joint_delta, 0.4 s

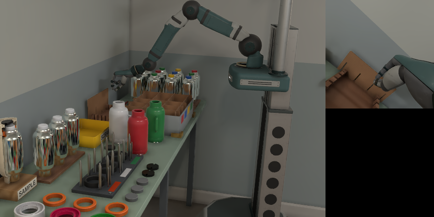R joints 7 56 94 -30 3, 755 -69 152, 39 -2 -92, 91 -15 39, 0, tips 16 41 123, 17 54 124, 6 44 73. Torso joints 718. Base. Camera 312 2149 689, 8 -96 -27, -100 -9 4

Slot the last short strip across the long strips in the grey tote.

R505617303524567502t499494502i499505502m500500501 B500500500
